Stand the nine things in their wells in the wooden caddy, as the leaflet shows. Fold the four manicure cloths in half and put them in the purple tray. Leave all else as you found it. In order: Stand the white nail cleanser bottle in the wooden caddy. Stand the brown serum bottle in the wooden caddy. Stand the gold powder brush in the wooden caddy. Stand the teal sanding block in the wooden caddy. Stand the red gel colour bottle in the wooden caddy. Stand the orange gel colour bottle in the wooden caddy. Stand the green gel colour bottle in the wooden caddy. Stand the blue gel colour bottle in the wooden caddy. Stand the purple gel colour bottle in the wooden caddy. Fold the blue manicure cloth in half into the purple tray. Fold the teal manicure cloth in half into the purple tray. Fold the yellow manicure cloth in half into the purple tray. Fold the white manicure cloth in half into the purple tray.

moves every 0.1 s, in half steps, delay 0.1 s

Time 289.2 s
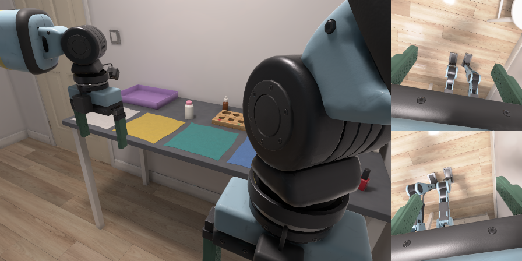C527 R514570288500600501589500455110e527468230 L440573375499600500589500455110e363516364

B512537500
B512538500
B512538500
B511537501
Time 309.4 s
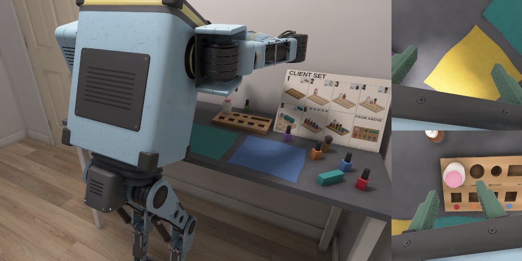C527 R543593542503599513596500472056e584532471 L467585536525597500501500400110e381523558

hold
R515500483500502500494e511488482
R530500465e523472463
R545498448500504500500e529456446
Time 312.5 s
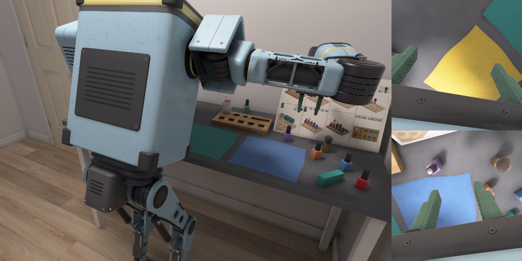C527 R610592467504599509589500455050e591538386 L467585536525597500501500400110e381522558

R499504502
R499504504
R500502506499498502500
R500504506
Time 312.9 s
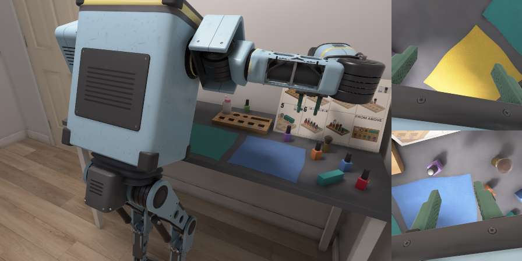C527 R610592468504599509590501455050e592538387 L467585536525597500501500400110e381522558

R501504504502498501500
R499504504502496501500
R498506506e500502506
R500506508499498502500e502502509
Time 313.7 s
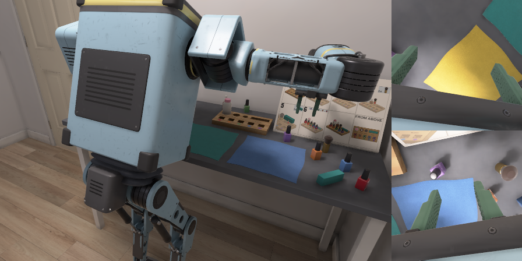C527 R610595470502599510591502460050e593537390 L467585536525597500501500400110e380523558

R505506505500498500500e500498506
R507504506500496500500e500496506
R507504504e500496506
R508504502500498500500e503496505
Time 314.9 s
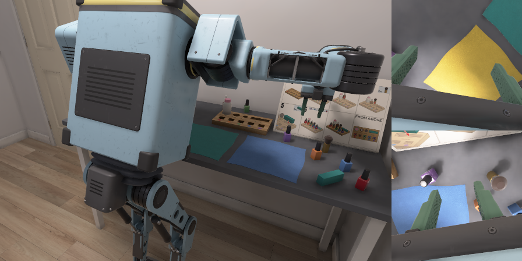C527 R617597470503600509593500463050e594534392 L467585536525597500501500400110e380522558

R516504488e496522493
R518504486499502498500e496524493
R518498488e499464498 Le502500501
R516504486e497480495
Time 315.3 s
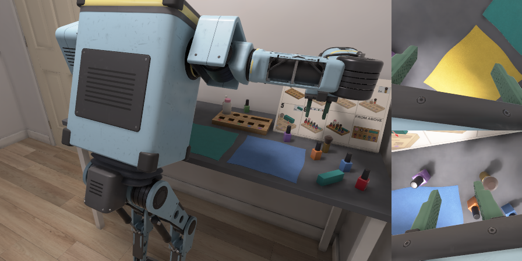C527 R620597468505600508592499462050e593538390 L467585536524597500501500400110e381523558

R519504483500502500500e496480493
R522510479e496488493
R526514474498504499500e494496490
R526508472e493498488
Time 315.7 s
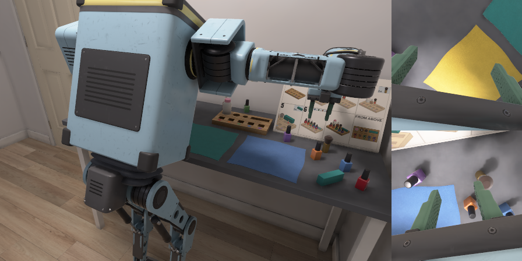C527 R622598466505600508592499461050e593536390 L467585536525597500501500400110e380523558

R523506475501504498500e496460493 Le502500501
R515504483e497462495 Le502500501
R511506484500504500500e497464495 Le502500501
R511508484e497464495 Le502500501
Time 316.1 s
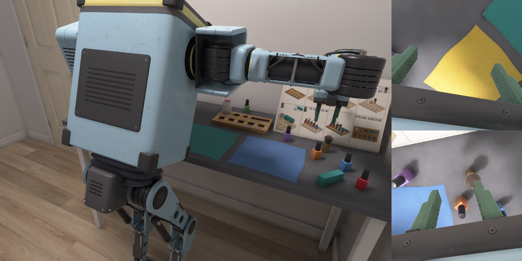C527 R627599460506600508591498458050e592536387 L467585536525597500501500400110e381523558

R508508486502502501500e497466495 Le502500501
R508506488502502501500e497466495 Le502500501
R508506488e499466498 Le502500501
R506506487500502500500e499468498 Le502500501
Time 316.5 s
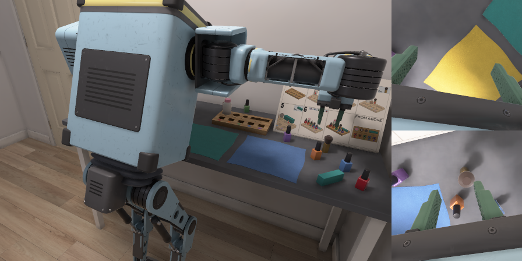C527 R629601458505600508590499457050e591536385 L467585536525597500501500400110e381523558

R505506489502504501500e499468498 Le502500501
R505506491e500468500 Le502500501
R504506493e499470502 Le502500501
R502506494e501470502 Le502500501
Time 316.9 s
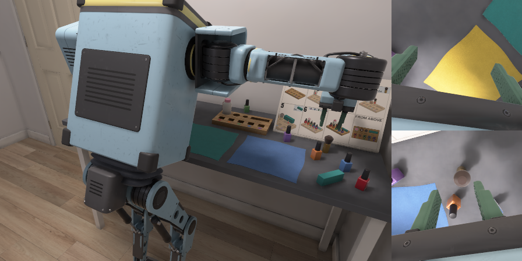C527 R630602456505599509589499455050e590536384 L467585536525597500501500400110e381523558

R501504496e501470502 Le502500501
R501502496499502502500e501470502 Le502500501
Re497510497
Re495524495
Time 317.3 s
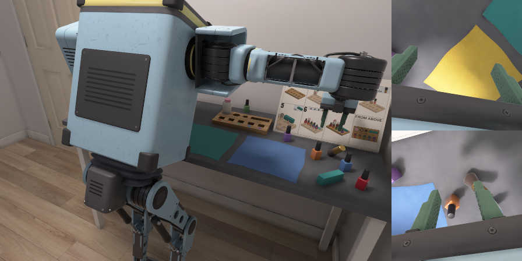C527 R630603455504600508589500455050e590536384 L467585536525597500501500400110e381523558

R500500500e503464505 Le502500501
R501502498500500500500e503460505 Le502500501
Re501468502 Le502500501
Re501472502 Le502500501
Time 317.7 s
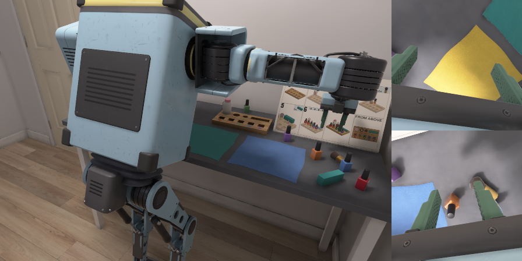C527 R630603455504600509589500455050e590536384 L467585536525597500501500400110e381523558

hold
hold
R497484489498498499530
R497466474496494501500
R497452458495490503500e483514472 Le498500499
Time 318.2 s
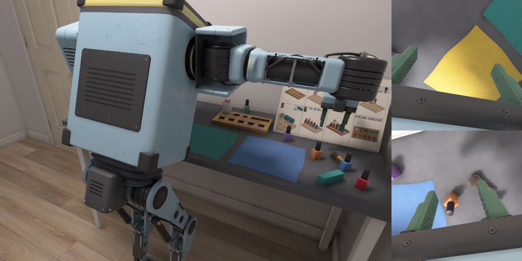C527 R630599452504600507590500456074e589536382 L468585536525597500501500400110e381523558

R496448441493488504500e477522465
R494458430493486502500e471530461
R495474420493482502500e466536459
R496482416493480502500
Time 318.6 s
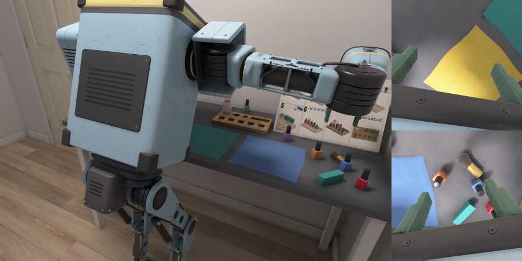C527 R629591439502600503594500465080e585540376 L467586536524597500500500400110e380524559

R497486420495482503500
R497494435496486501500
R498494456498490499500
R498496477498494499500
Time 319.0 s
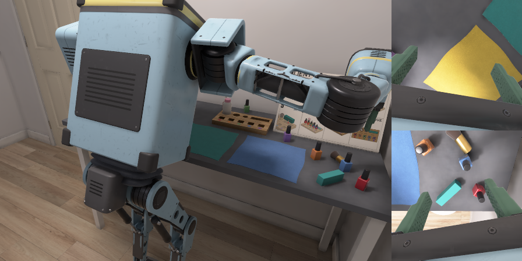C527 R628588423500600501597500478080e577546366 L467585536525597500501500400110e380523558

hold
hold
hold
hold
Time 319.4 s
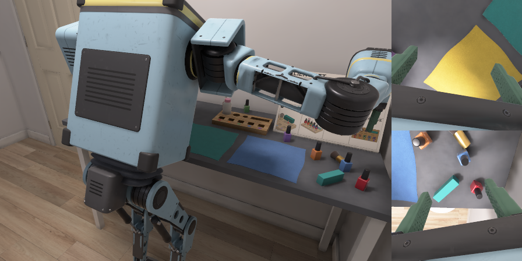C527 R628588422500600500598500478080e576546366 L467585536525597500501500400110e380523558

Re502518507
Re502528509
R502500501e501534511
Re503534513
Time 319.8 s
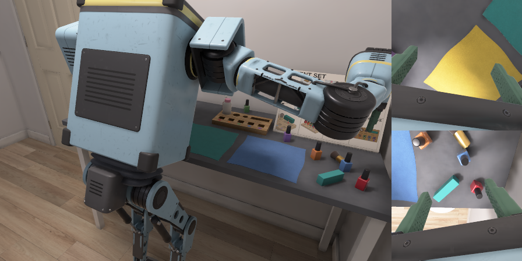C527 R628588422500600500598500478080e576550367 L467585536525597500501500400110e380523558

Re503530513
Re501530513
Re500534515
Re502532517
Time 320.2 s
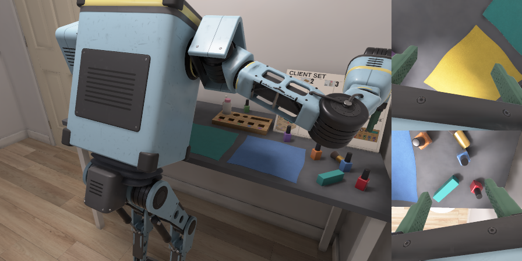C527 R628588422500600500598500478080e576559370 L467585536525597500501500400110e380523558

Re502530517
Re502524515
R500500500
hold
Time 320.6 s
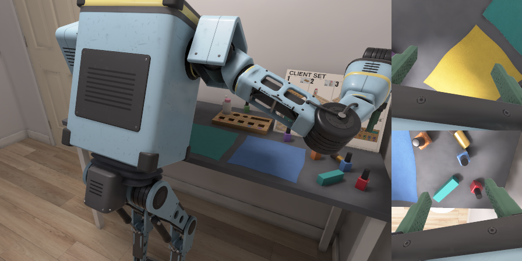C527 R628588422500600500598500478080e577564373 L467585536525597500501500400110e381523558

hold
L504500501500500500492
L521502508501494498500
L542506514501486498492
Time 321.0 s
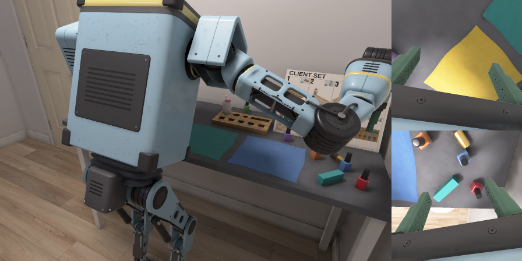C527 R628588422500600500598500478080e577564373 L469585537525597501502500400102e382523559

L563508521501478498500
L577510528501474496492
L583512529502472494500
L583510529502472494492e578502505
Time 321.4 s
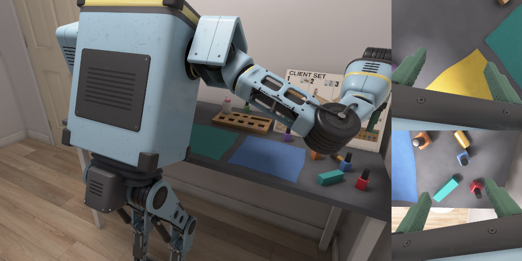C527 R628588422500600500598500478080e577563373 L483587541526596505518501402087e393524561

L585510530502472494500e579500501
L585510530502472494492
L583512529502472494500
L583510531502472494492
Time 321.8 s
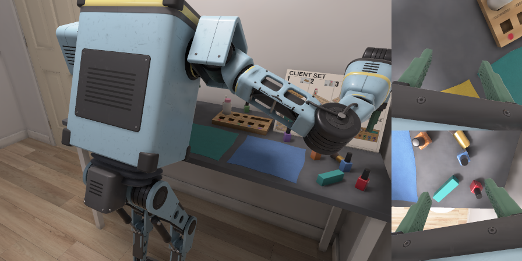C527 R628588422500600500598500478080e577564373 L501590548528595512539500408070e410525562

L583512531501472496500
L583514531503474497492
L581520531503480497500e572516478
L576528531501486496492e571520476
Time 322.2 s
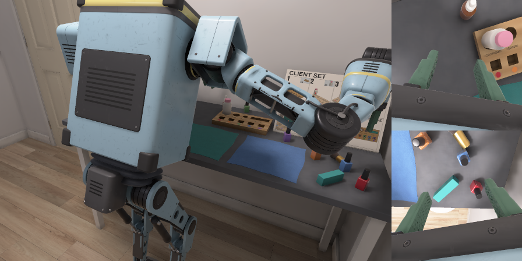C527 R628588422500600500598500478080e577563373 L522593555527594519558500418054e431529557

L574538533501492496500e566528472
L566542533502496499500
L551536525
L535526518
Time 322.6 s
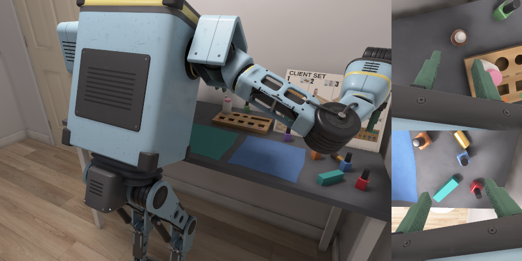C527 R628588422500600500598500478080e577563373 L535601561527594521561500421046e443534553

L518512511
hold
hold
hold
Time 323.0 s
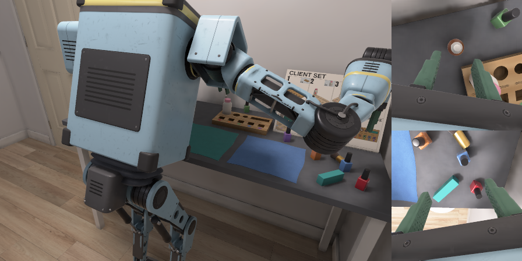C527 R628588422500600500598500478080e577563373 L538603563527594521561500421046e447537550

L503510503500500500492
L505520504
L509528505
L510534509
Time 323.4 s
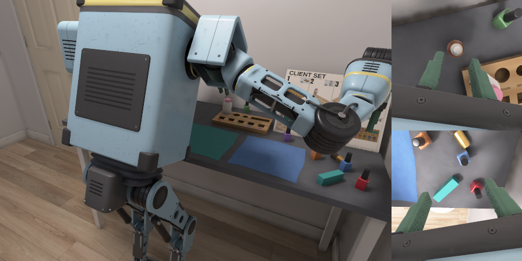C527 R628588422500600500598500478080e577563373 L539606563527594521561500421038e448539549

L512538510
L511536507
L509528507
L505520504
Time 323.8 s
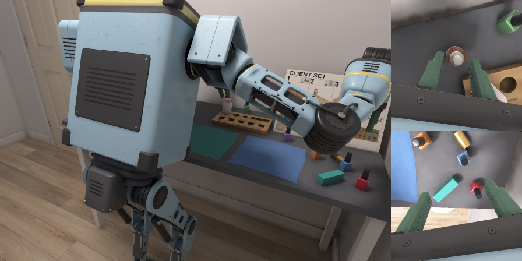C527 R628588422500600500598500478080e577563373 L541614565527594521561500421038e451544547

L503510503
hold
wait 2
L500500500500500500492
hold
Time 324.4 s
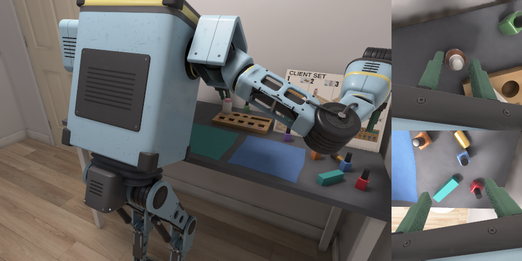C527 R628588422500600500598500478080e577563373 L542616566527594521561500421038e452546545

hold
hold
hold
L500500500500500500492
hold
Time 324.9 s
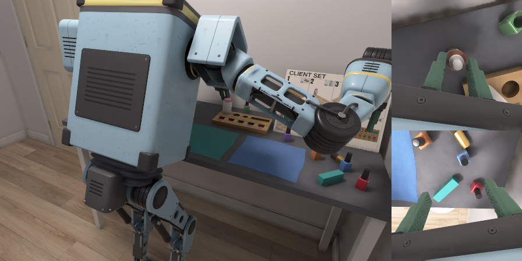C527 R628588422500600500598500478080e577563373 L542616565527594521561500421024e452546545

L500498500500500500492
hold
hold
hold
L500500500500500500492
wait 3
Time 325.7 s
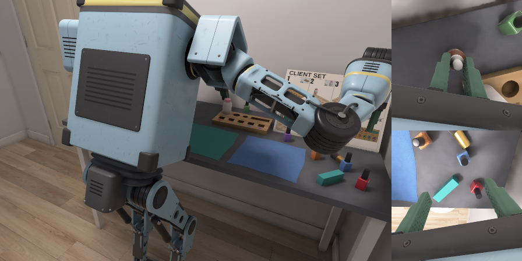C527 R628588422500600500598500478080e577563373 L542616566527594521561500421020e452546545

Le496514501
Le494526500
Le494530500
L499500502e495528496
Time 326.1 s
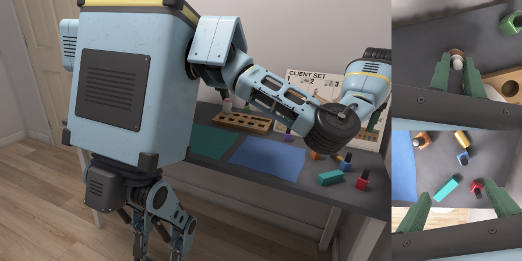C527 R628588422500600500598500478080e577564373 L542615565527594521561500421020e451550545

L499494502e494520498
L499478502e495500503
L504466495500498500500
L512450487500496500500
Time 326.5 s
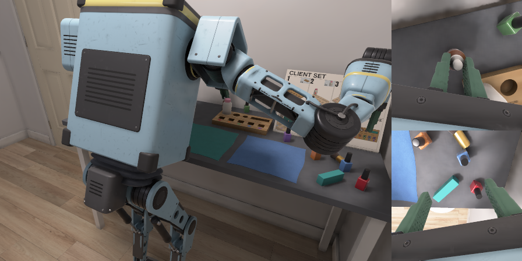C527 R628588422500600500598500478080e577564373 L542611566527594521561500421020e451551546

L524456473500494500500
L537474464500490500500
L543492456500488500500
L546496453500488500500
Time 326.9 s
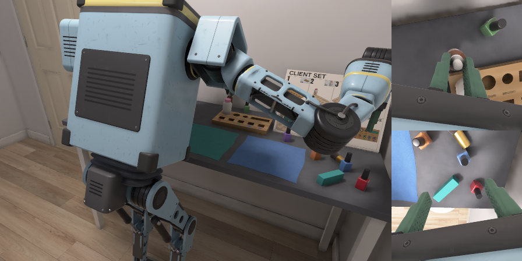C527 R628588422500600500598500478080e577564373 L548605559526594522566500425020e456549543

L539500449500488500500
L526504443500490500500
L513506439501494498500e514500485
L497508437e502500501
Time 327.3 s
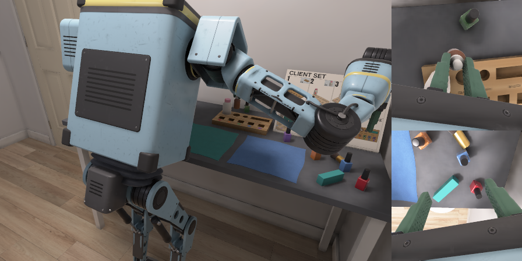C527 R628588422500600500598500478080e577564373 L555605548524594524572500430020e465549534

L489508443
L489508458
L493506473499500502500
hold
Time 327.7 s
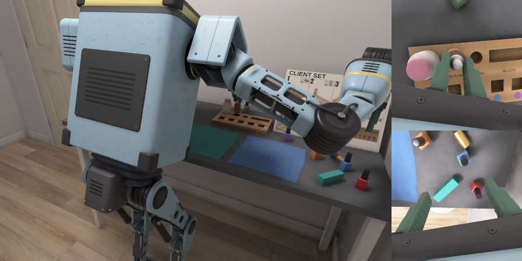C527 R628588422500600500598500478080e577563373 L553607536524594525572500430020e464549534

L499500498
hold
hold
L500504500
L500508500
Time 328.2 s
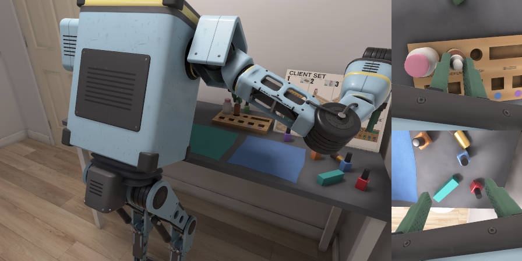C527 R628588422500600500598500478080e577563373 L553607536524594525572500430020e464549534

L501510498
L502512501
L502514501
L500514500
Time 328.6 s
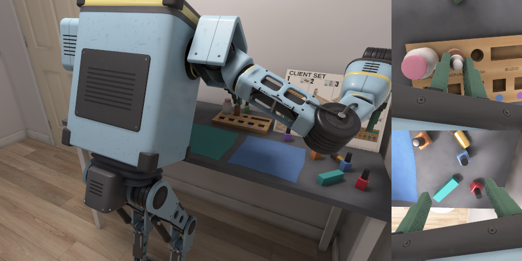C527 R628588422500600500598500478080e577563373 L553610536524594525572500431020e464551534

L500516500
L500514500
L501510498
L500506500
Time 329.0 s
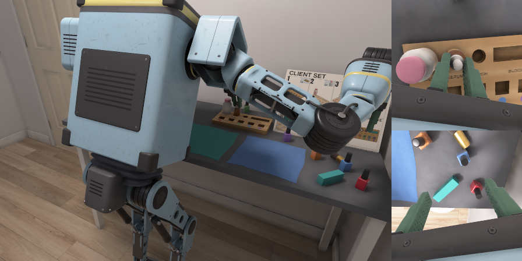C527 R628588422500600500598500478080e577563373 L553613536524594525572500430020e464553533

L500504500
hold
hold
L499502502500500500511
L499500502
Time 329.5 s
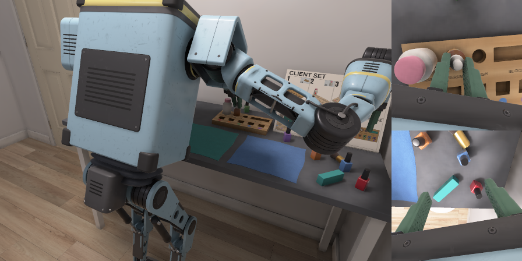C527 R628588422500600500598500478080e577563373 L553614536524594525572500430020e464553533

hold
hold
hold
hold
L497478497
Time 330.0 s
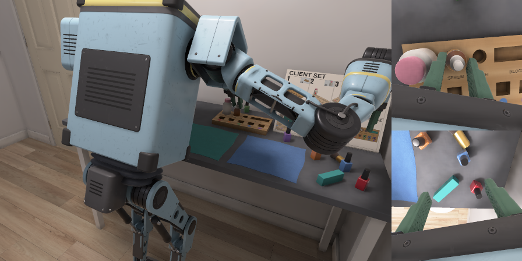C527 R628588422500600500598500478080e577563373 L553614536524594525572500430031e464553533

L493454494
L488432490e490462520
L478424490500504500500e482458528
L457432492500512500500e461466545
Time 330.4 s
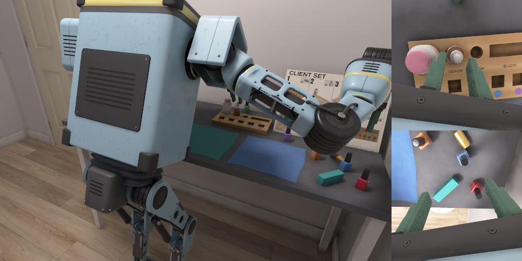C527 R628588422500600500598500478080e577563373 L552605535524594525572500430031e463548536

L435452496500518500500e438478558
L419472500498522499500e423490562
L412484503500526500500e413496559
L410490502500528500500e411500552
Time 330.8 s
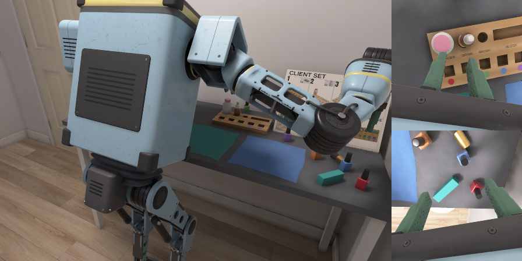C527 R628588422500600500598500478080e577563373 L539593534528593522563500422031e451543547

L408490502500526500500e409500545
L408492502500526500500e408498539
L410492502500528500500e406498532
L411492500500528500500e406496526
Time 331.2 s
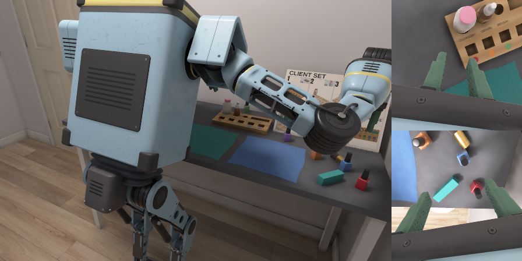C527 R628588422500600500598500478080e577563373 L519591534533593517546500411031e431543557

L409490500500526500500
L408492502500526500500
L410492502501526498500
L410492502500526500500
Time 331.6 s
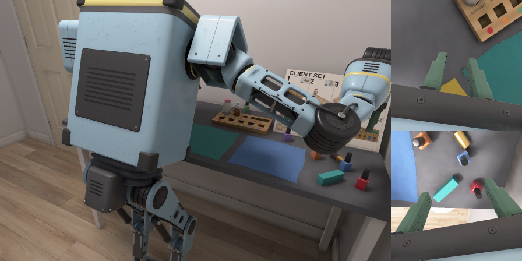C527 R628588422500600500598500478080e577563373 L499588534536593510527500404031e409542562

L409490500500528500500
L409490500500528500500
L413490501500526500500e394488479
L431492502500520500500e415488479
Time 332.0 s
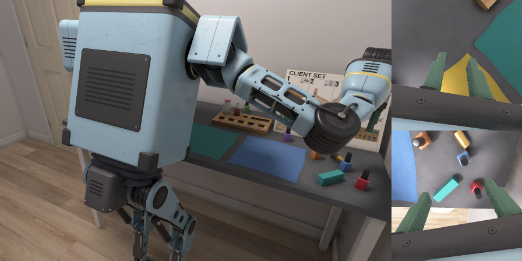C527 R628588422500600500598500478080e577563373 L479586534539592503506500400031e386541560

L452496501500514500500e445492481
L477498500
hold
hold
